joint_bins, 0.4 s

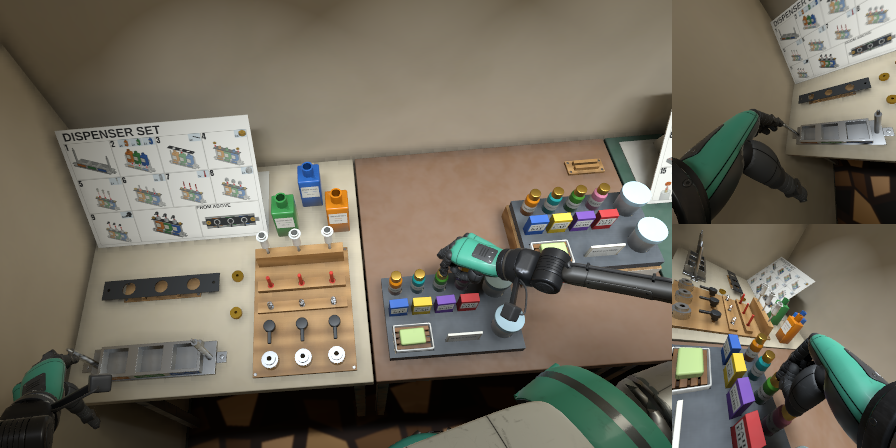R joints 62 109 -87 132 76 -4 8, 391 -314 109, 29 21 -94, 87 34 34, 0, tips 21 44 80, 17 47 124, 6 43 74, -10 40 66, -22 39 60. L joints 76 76 -58 106 71 -70 29, 532 358 241, 1 0 -100, -100 0 -1, 96, tips 15 12 123, 21 -106 124, 4 -106 125, -13 -107 122, -28 -104 102. Torso joints 271. Base. Camera 133 65 1056, 44 -24 -87, -55 -83 -6

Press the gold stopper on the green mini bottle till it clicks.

144 127 126 135 105 112 156 0 128 128 128 128 128 128 128 128 128 128 128 128 128 128 128 128 129 128 129 129 129 128 255 128 128 128 128 128 128 128 128 128 128 128 128 128 128 128 128 128 128 128
